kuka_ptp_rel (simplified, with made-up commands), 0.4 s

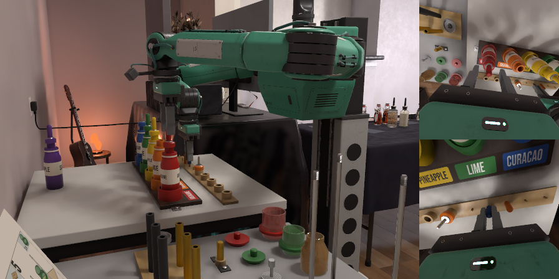R joints 79 31 -97 117 -105 82 -93, 457 -75 43, 0 0 -100, 0 -100 0, 13. L joints 91 44 -86 100 92 -94 56, 600 220 203, 0 0 -100, 0 -100 0, 48. Torso joints 617. Base. Camera 824 1175 368, -33 -92 -20, -94 34 -1

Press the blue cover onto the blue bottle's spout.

R: PTP_REL {A1 6.09, A2 2.29, A3 5.06, A4 -1.00, A5 8.59, A6 4.54, A7 -4.58}
R: GRIP(0.0)
L: PTP_REL {A1 2.07, A2 -2.92, A3 0.49, A4 5.04, A5 2.44, A6 -1.13, A7 8.17}
